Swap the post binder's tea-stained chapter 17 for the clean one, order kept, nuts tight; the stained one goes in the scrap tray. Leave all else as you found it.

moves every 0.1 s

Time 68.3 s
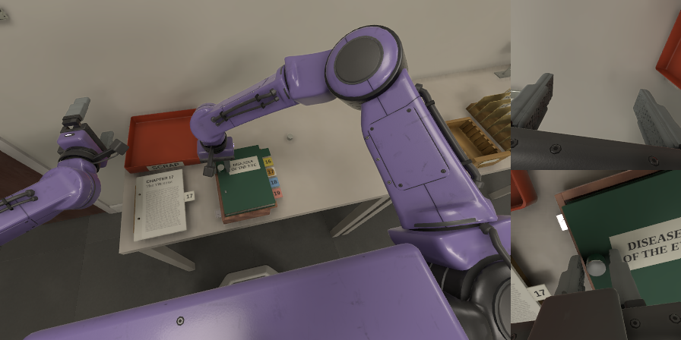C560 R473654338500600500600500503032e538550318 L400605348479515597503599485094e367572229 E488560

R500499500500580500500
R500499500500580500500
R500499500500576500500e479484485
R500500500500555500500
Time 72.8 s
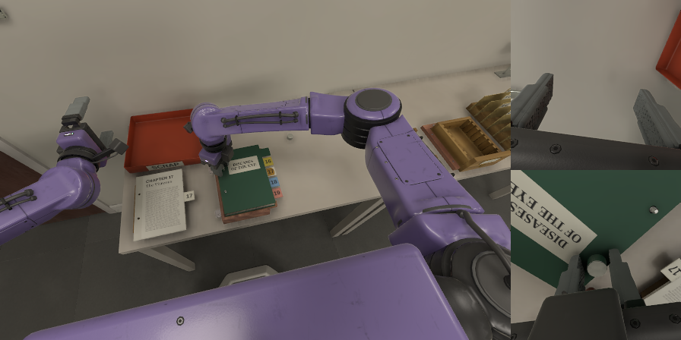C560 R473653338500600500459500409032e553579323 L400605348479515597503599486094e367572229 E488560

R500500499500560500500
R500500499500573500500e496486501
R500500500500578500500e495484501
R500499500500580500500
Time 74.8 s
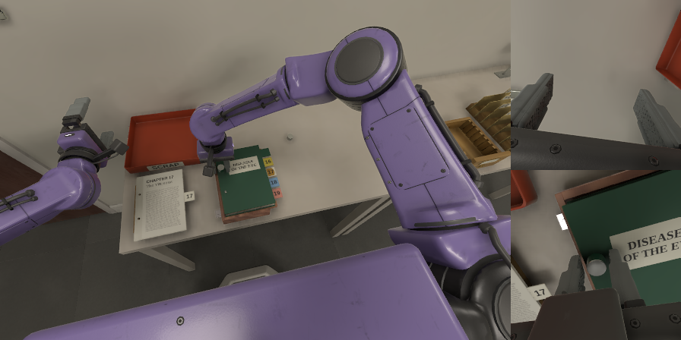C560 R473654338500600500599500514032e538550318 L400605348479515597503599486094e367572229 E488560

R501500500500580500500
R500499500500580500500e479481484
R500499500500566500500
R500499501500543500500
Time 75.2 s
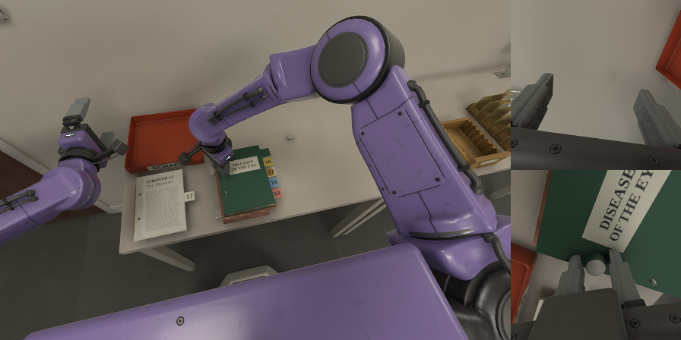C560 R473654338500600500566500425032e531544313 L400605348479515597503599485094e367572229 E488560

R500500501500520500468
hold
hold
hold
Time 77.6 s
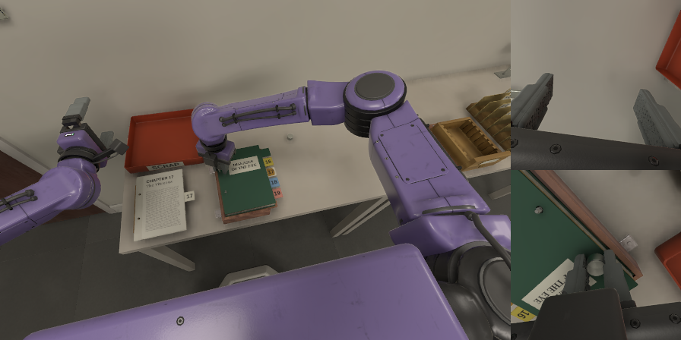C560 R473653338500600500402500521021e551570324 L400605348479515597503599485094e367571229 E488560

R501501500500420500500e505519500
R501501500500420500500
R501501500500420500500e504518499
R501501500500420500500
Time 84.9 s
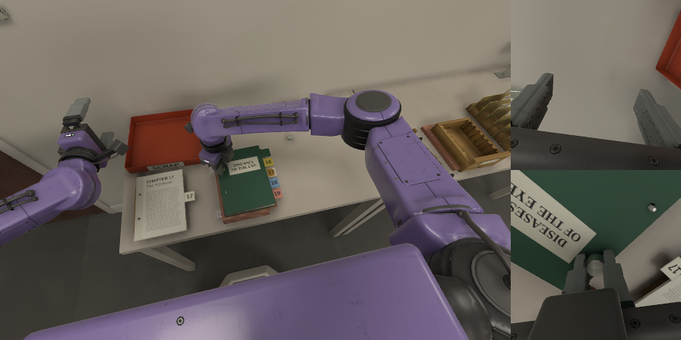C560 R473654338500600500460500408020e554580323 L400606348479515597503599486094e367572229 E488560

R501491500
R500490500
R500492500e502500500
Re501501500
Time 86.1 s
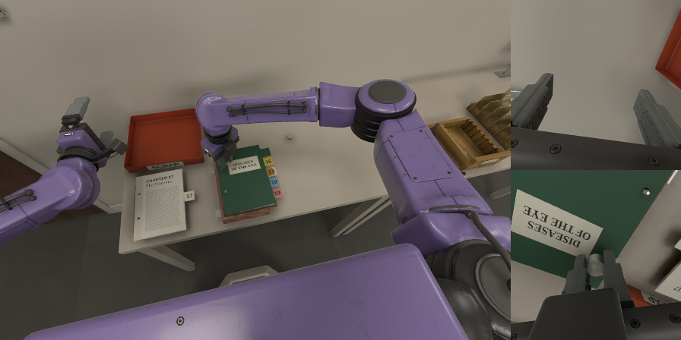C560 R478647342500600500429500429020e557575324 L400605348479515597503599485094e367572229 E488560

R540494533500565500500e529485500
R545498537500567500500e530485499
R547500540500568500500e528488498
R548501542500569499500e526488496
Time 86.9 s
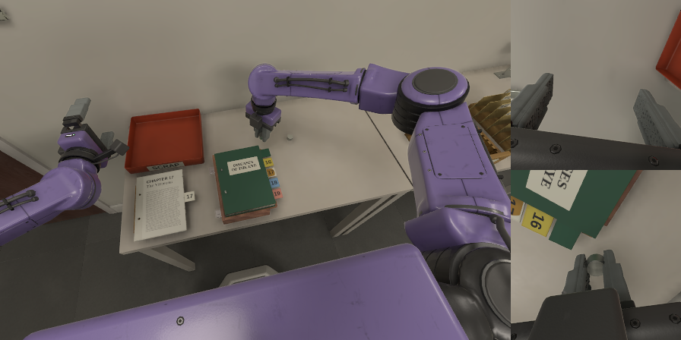C560 R507648368500600500425500566020e573568323 L400606348479515597503599486094e367572229 E488560

R538516534500570500500e505501499
R528529527500570499500e497509501
R519539521501569499500e491513501
R511544515501568499500
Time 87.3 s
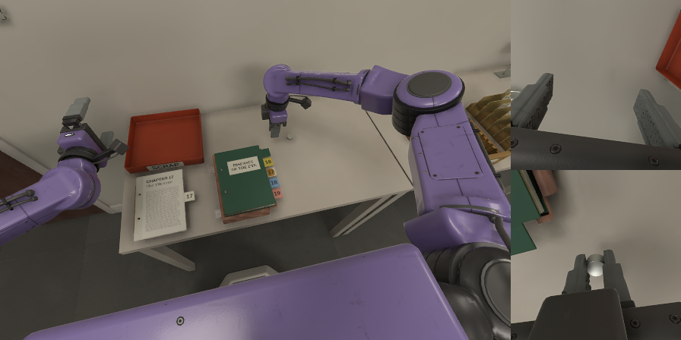C560 R516657376500600499493501600020e573570323 L400605348479515597503599486094e367572229 E488560

R507543511501568500500
R505535507501567500500
R503527504501564500500e488509501
R501517502500552500500
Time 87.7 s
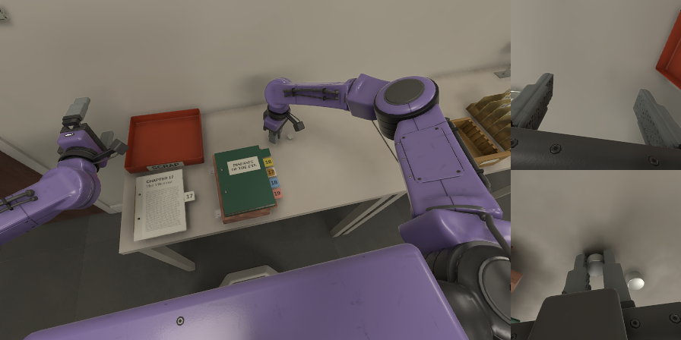C560 R518668379500600500562500578020e567573324 L400605348479515597503599486094e367572229 E488560

R500510501500538500500
R500505500500521501500
hold
R500500500500503500500
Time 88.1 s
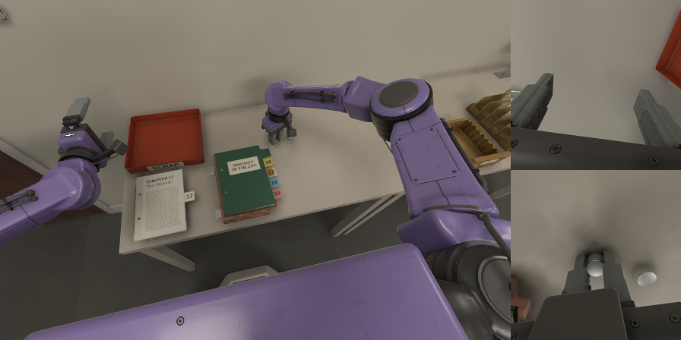C560 R518670379500600500580500560020e566575324 L400605348479515597503599486094e367572229 E488560

R500500500500501500500
R500500500
hold
hold
R500500499500500500515 L507502498500500500460
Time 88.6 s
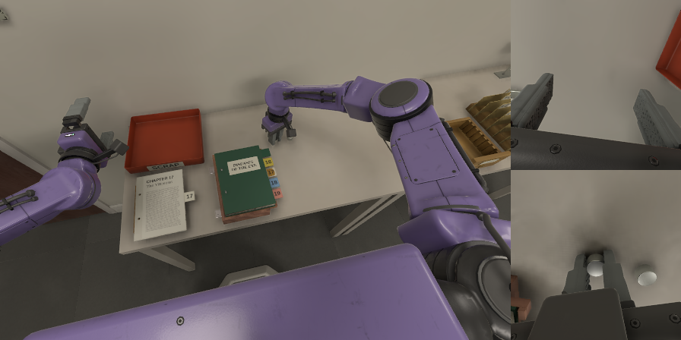C560 R518670379500600500580500560020e566574324 L400605348479515597503599486094e367572229 E488560

R500499500 L515505495501500500460
R500495500 L532511490502500500460
R500490500 L545516485503499501460
R500482498498503504500 L556520482503499501460
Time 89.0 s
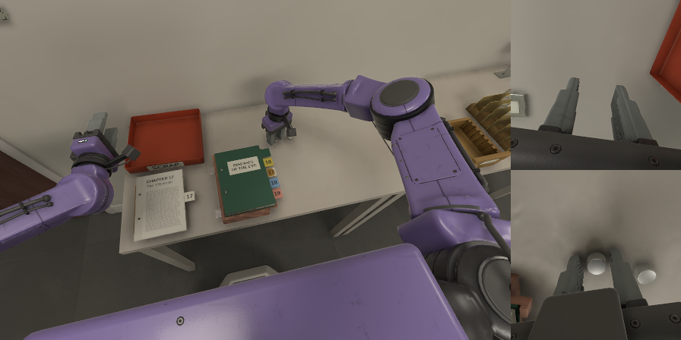C560 R518669379500600500580500560035e566574324 L408608346478513597503599487025e367573233 E488560

R501477495496507508500 L561522480503499501488e512516549
R501473492493514515500 L563522479504500501500
R501474488490519521500 L564522479504500501500
R501475486488523526500 L565523478504499500500
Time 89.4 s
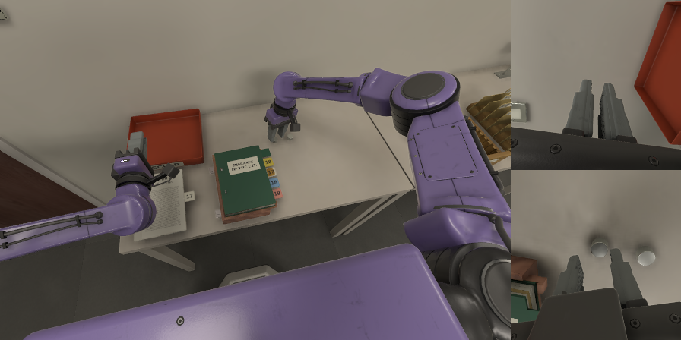C560 R518662377490599496585511552035e575570323 L425614340478510597502600490013e371578250 E488560

R501478485487523529486 L566523478504499500500
R500483484486520531500e549516481 L565524478504499500500e544539555
R499488482486515534500 L564523478504499501500e548543547
R498494481487509537500 L563523478503499501500e551548537
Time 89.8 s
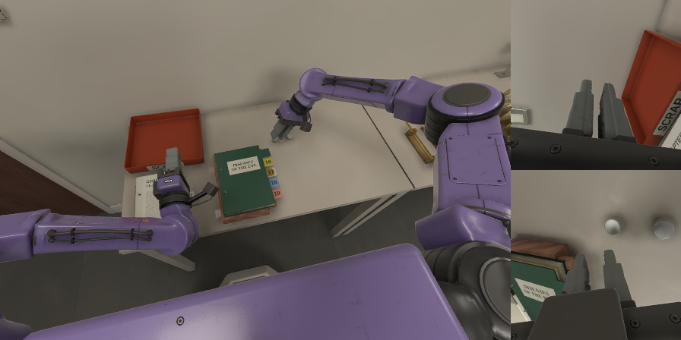C560 R517655372454588487584548525021e590573317 L448623332477504597501600496013e384589268 E488560

R498498480488504540500 L563523478503499500500
R498501481490501541500 L562523476503500499500
R499501481491501541500 L561523474503500497500e552560500
R500501481491501541500 L559522469503500494500e549567482
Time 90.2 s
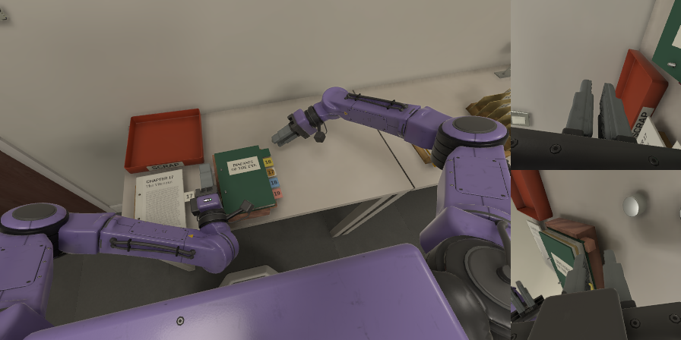C560 R516655365421558480556582514021e598586311 L469630325476501597501600499013e401606275 E488560

R501501480491501541500 L557522463503500492500e548570465
R499501481491500540500 L555521460503500491500e549562462
R497501482492500536500 L553521459503500490500e550550463
R490501485494500528500 L550522463503500490500e548541462
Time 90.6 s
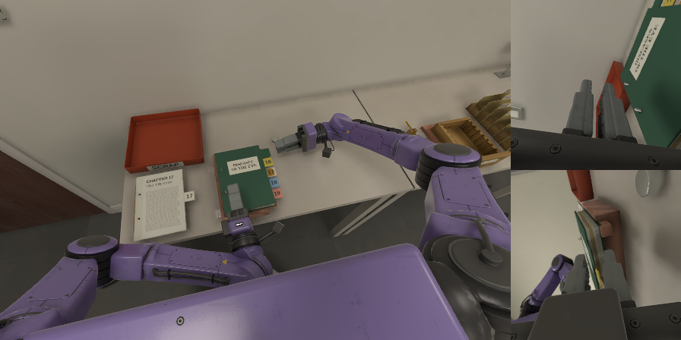C560 R517655359404517476517599504021e596600307 L487637313476500597510599502013e417627265 E488560

R483501487496500518500 L546525467503500491500e544532466
R477500489498500510500 L537528475502501493500
R475500491 L527530482501501495500
R479500494 L517526490
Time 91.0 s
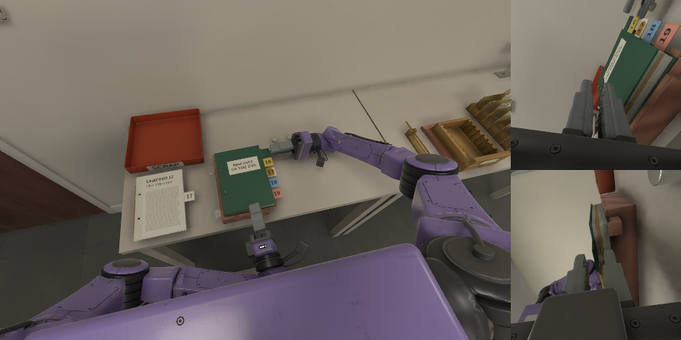C560 R511655356403500476500600500021e591606306 L500646304476500597519598505013e430635256 E488560

R485500497 L510519495500500498500
R492500498 L505511498
hold
hold
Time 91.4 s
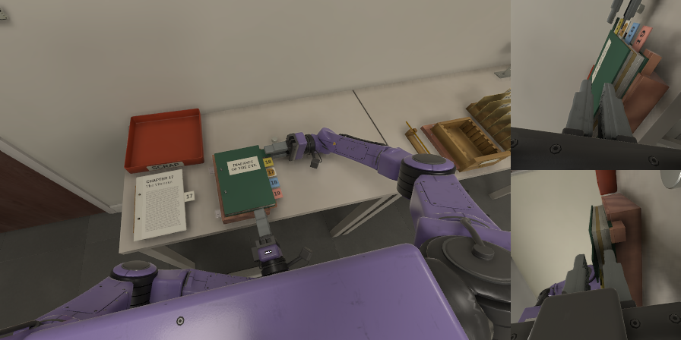C560 R507655355403500476500600500021e591606306 L503651303476500597521598505013e434636255 E488560

hold
R499500500
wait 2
R500500500500500500479
hold
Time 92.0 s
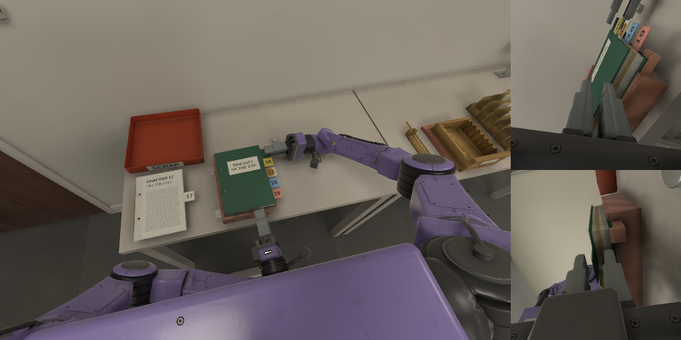C560 R507655355403500476500600500015e591606306 L503651303476500597521598505013e434636255 E488560

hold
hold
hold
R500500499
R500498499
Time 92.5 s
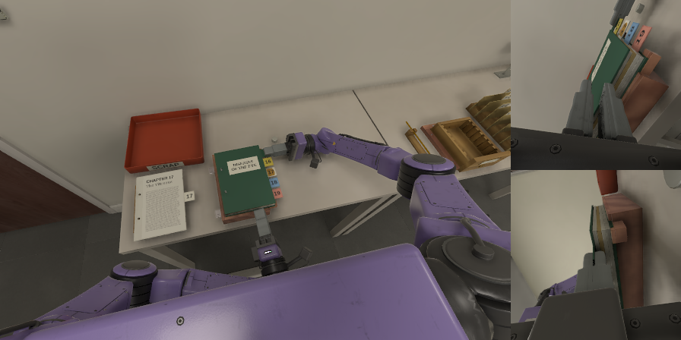C560 R507655355403500476500600500001e591606306 L503651303476500597521598505013e434636255 E488560

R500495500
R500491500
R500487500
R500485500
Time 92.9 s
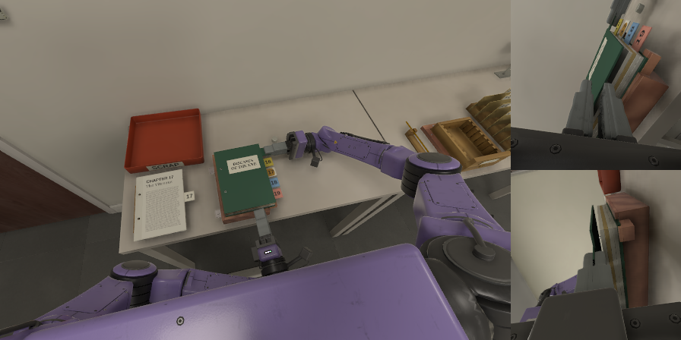C560 R507652355403500476500600500001e592605306 L503651303476500597521598505013e434636255 E488560

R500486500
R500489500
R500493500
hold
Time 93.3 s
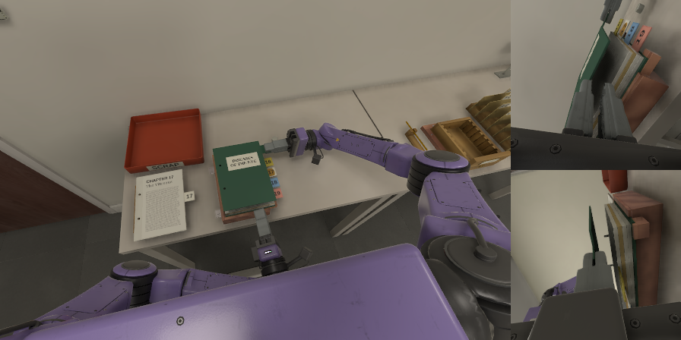C560 R507648355403500476500600500001e594603306 L503651303476500597521598505013e434636255 E488560

hold
hold
R505498501500501500500
R511496503500503500500
R523491507500507500500
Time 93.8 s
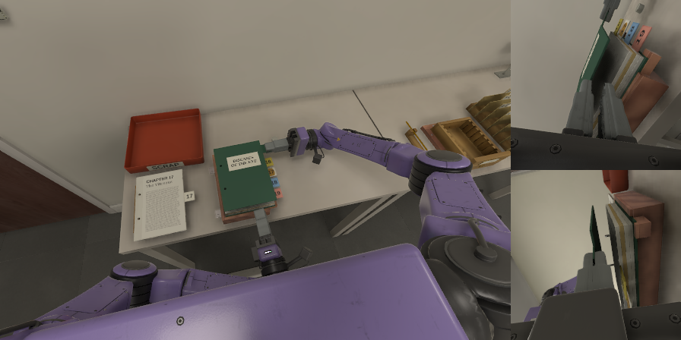C560 R508648355403500477500600500001e596602306 L503651303476500597521598505013e434636255 E488560

R532488510499511500500
R541487509499515501500
R546489505500518501500
R550492500500520500500
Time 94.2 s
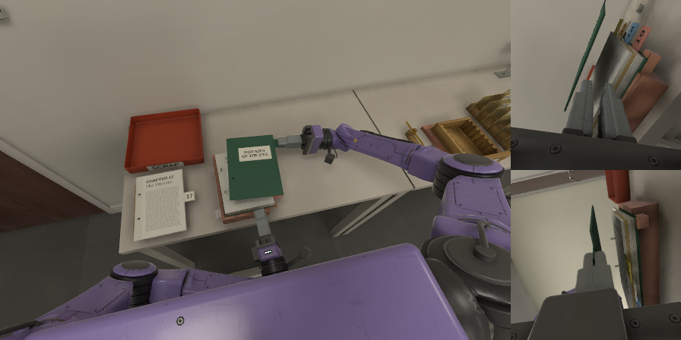C560 R517645358401500489500600500001e606598300 L503651303476500597521598505013e434636255 E488560

R552495496500522500500e543482458
R554498492500523500500
R554500490500524500500
R555499490500524500500
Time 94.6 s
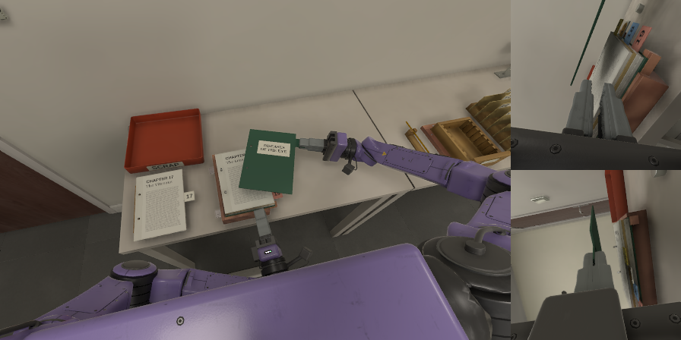C560 R536643356401500517500600500001e619591287 L503651303476500597521598505013e434636255 E488560

R554500490500524500500
R555500490500523501500
R555501489500524501500
R555502486500524501500
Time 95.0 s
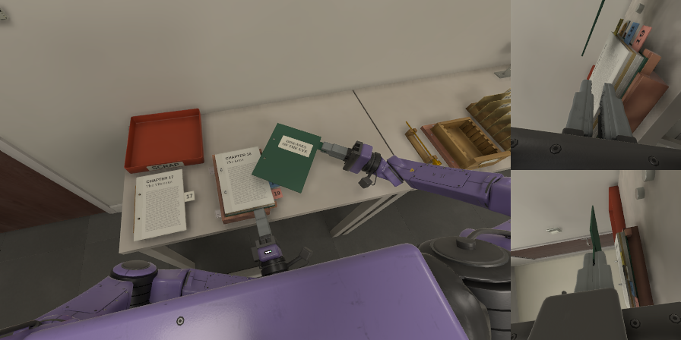C560 R554643353410500543500600500001e627582276 L503651303476500597521598505013e434636255 E488560

R553504482500524500500
R551508475500524500500
R549512469500525500500
R548514465500525500500
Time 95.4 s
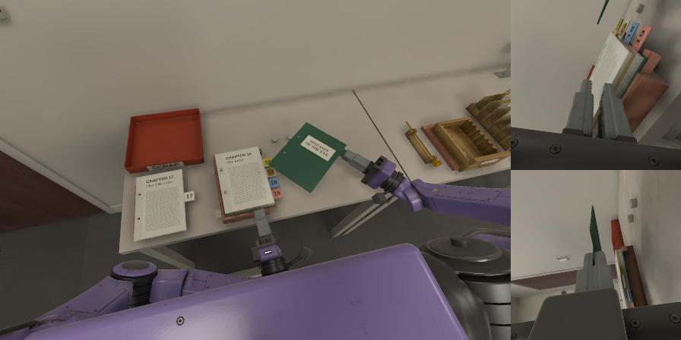C560 R569645348422500563500600500001e630574269 L503651303476500597521598505013e434636255 E488560

R547515463500525500500
R547516462500524500500
R546516461500524500500
R546516461501524500500
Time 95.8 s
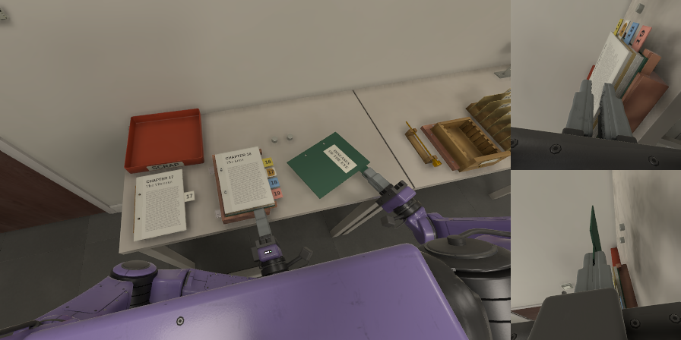C560 R586651334445501584500600499001e631570266 L503651303476500597521598505013e434636255 E488560

R546516462501524500500
R544518463501523500500
R540520466500521501500
R530526474500516501500
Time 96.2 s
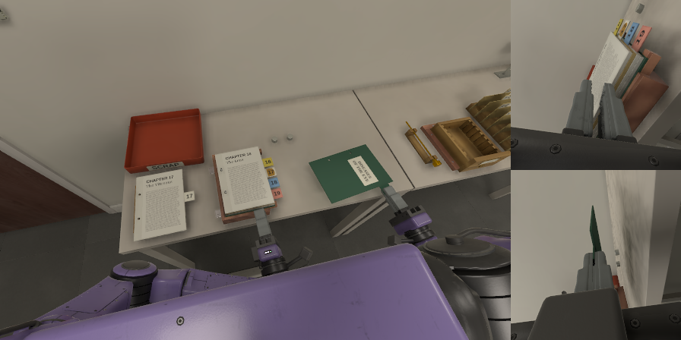C560 R601656322469500595500600500001e631573266 L503651303476500597521598505013e434636255 E488560

R519532483500510501500
R509533492
R503531497
R500522500500501500500
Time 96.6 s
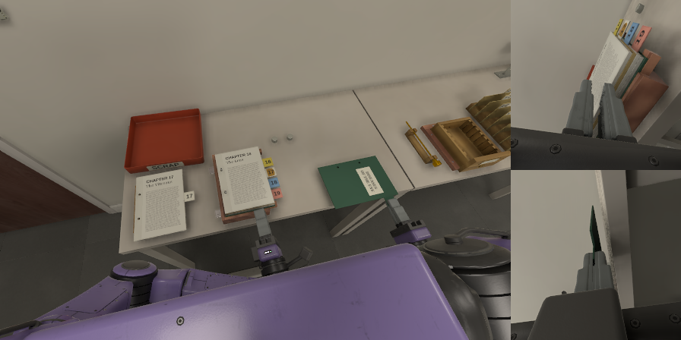C560 R606665318477500597500600500001e629583269 L503651303476500597521598505013e434636255 E488560

R499514500e497514500
hold
hold
R500501500
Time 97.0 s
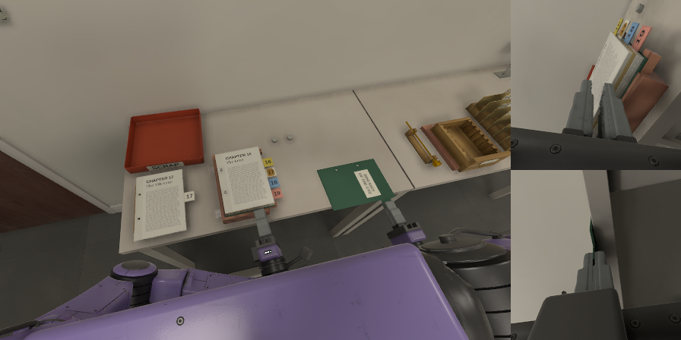C560 R606670318478500597500600500001e628586269 L503651303476500597521598505013e434636255 E488560

hold
hold
hold
R500500500500500500519 L500500501
R500500499 L499500503
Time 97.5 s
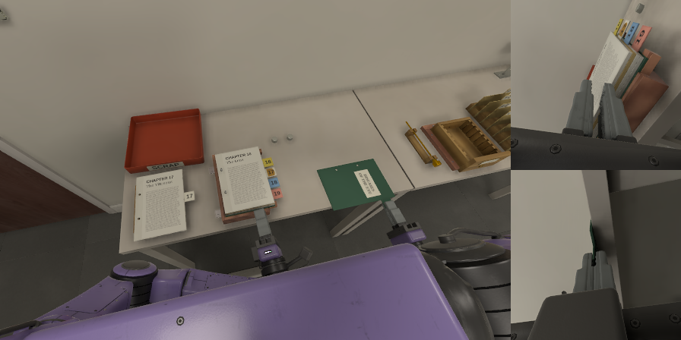C560 R606670318478500597500600500018e628586269 L503651303476500597521598505013e434636255 E488560

R501500495 L499500505
R502499490 L499500505
R503496482500499500500
R504490477500497500500 L499500502
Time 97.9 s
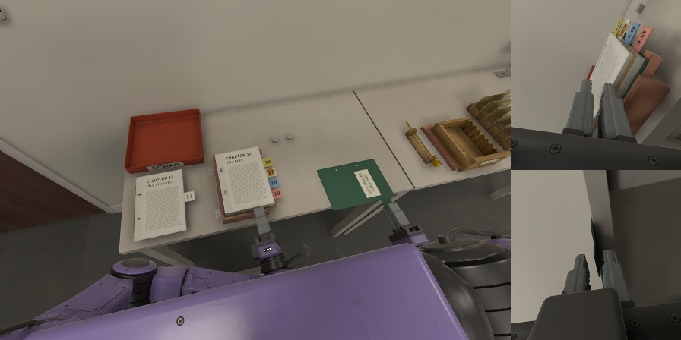C560 R607669314477500597500600500020e628586268 L503651304476500597521598505013e434635256 E488560

R500477478500492500500
R494464485500486500500
R481454497500478500500
R466453510501472500500
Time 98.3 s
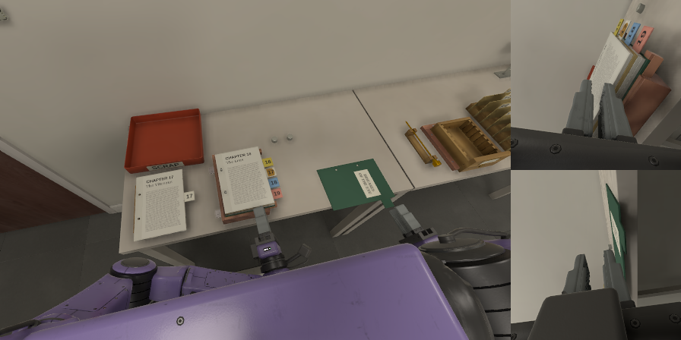C560 R605660310466501594500600499020e630577266 L502651305476500597521598505013e433635256 E488560

R450463523501466500500
R438477533501463500500 L500500500
R430490540500460500500
R426498543500460499500
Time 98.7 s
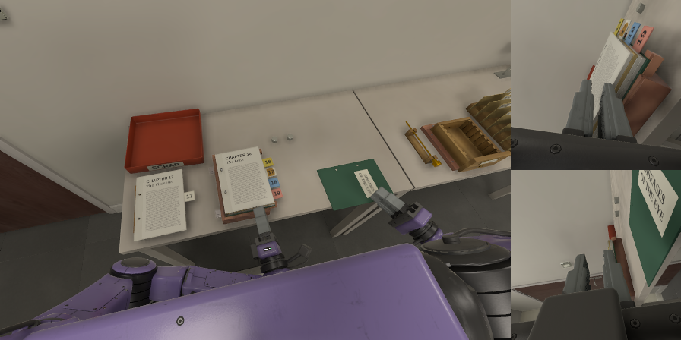C560 R585651320429499570499600500020e631568265 L502651305476500597521598505013e433635257 E488560

R426501544500460499500
R427503544500461499500
R428503544500461499500
R429503545500462499500e479552538
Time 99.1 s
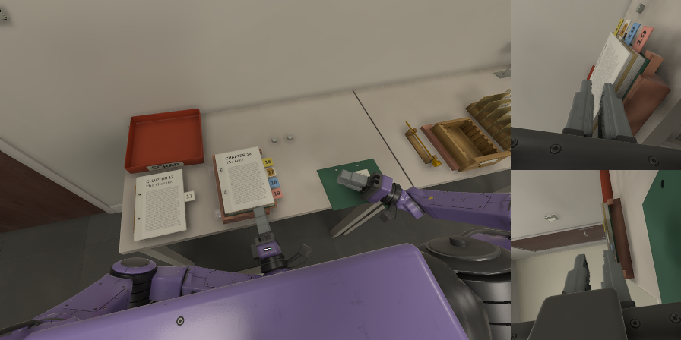C560 R561652333406499533499600500020e629579272 L502651305476500597521598505013e433635257 E488560

R430503545500462499500e468557547
R430504543500462499500
R432504538500465498500
R433505531500469498500
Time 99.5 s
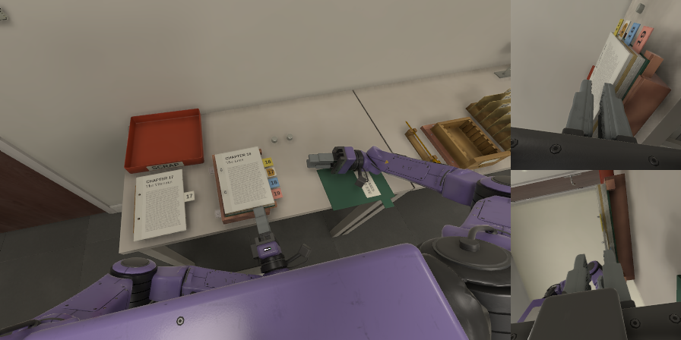C560 R539653347400499492499600500020e616597288 L502651305476500597521598505013e433635256 E488560

R436507518500478498500
R440509505500486499500
R447508496
R454506492
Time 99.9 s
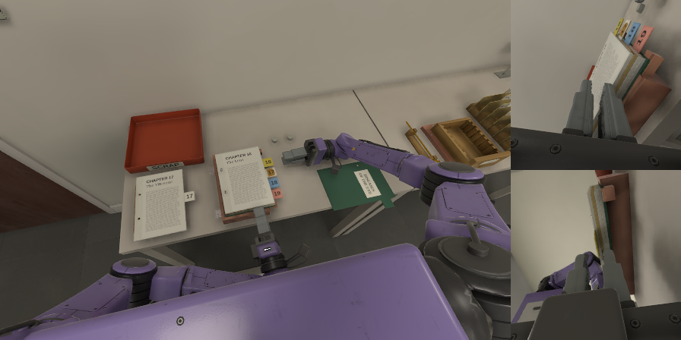C560 R520655349403500476500600500020e601604300 L502651305476500597521598505013e434635256 E488560

R462503492
R469502493e494506500
R477501494
R485500496
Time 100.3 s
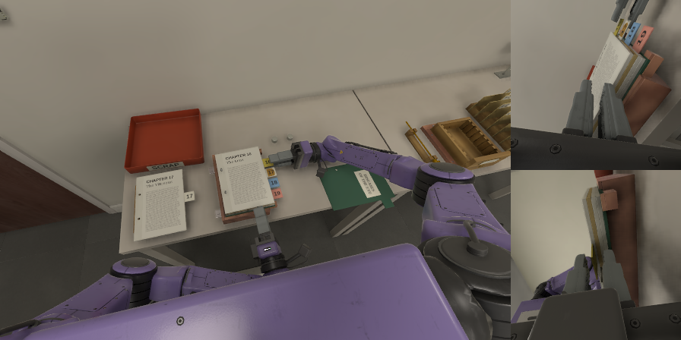C560 R510656347403500476500600500020e598606301 L502651305476500597521598505013e433635256 E488560

R492500498
hold
hold
hold
R500500499500500500480
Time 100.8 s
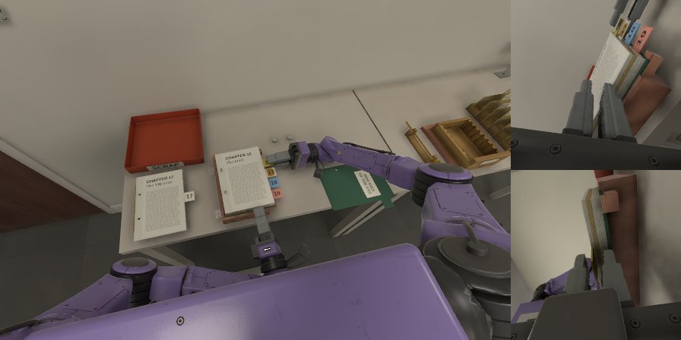C560 R509656346403500476500600500020e598607301 L502651305476500597521598505013e433635256 E488560

hold
hold
hold
R500502500
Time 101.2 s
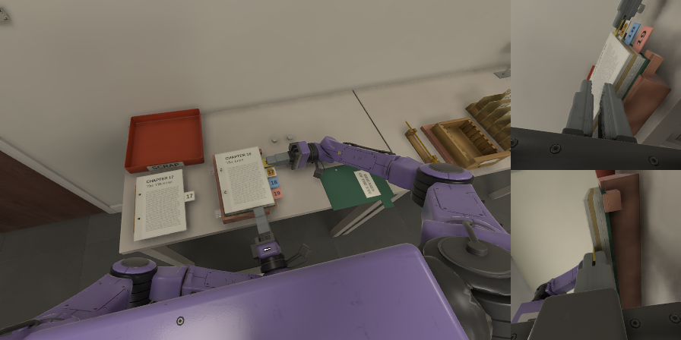C560 R509655346403499476499600500002e598607301 L502651305476500597521598505013e433635257 E488560

R500500500500500500500
R500498500499500501500
R500494500499500503500
R499489500499500505500
R499486500499500507500
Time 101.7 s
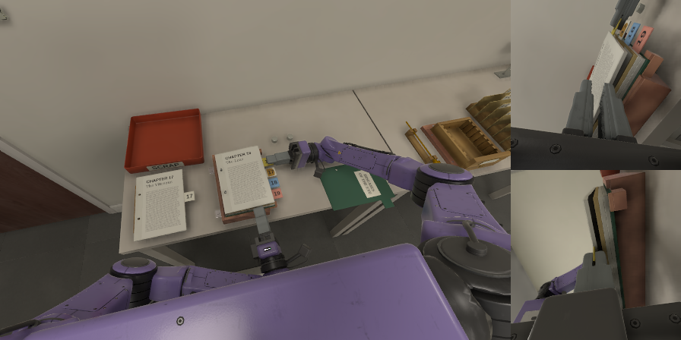C560 R509654346403496476496600499002e598607301 L502651305476500597521598505013e433635256 E488560

R498486500498500507500
R498488499498500506500
R498491500499500505500
hold
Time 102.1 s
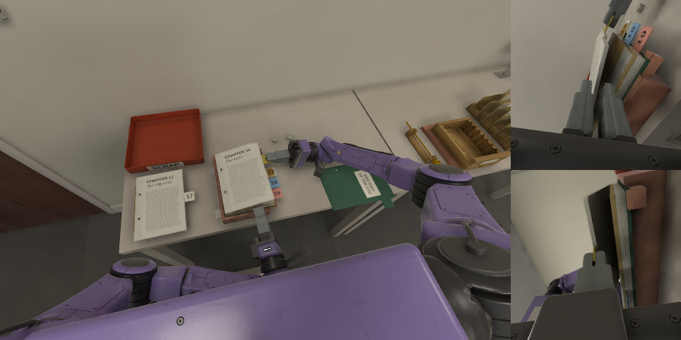C560 R508650346403490476490599498002e598607301 L502651305476500597521598505013e433635256 E488560

hold
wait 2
L500500501
L499500504
L498499509
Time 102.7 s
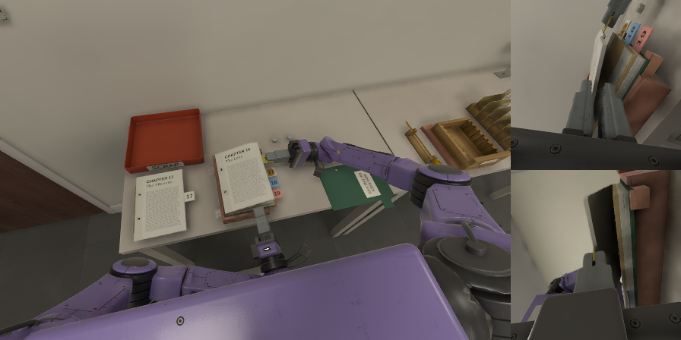C560 R508650346404488476489599498002e597608301 L502651305476500597521598505013e433635257 E488560

L496499514
L495500517
L495500518
L496500515
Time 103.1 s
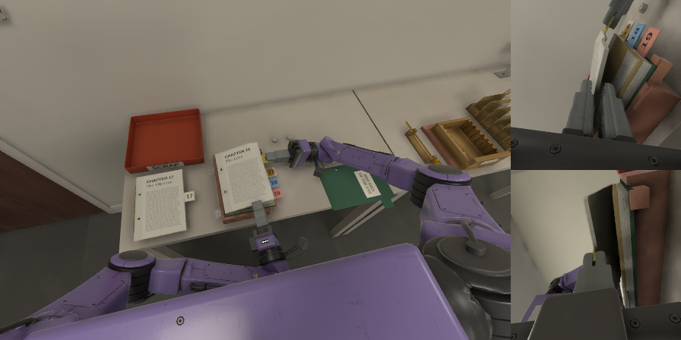C560 R508650346404488476489599498002e597608301 L501651309476500597521598505013e432633260 E488560

L497500512
hold
hold
hold
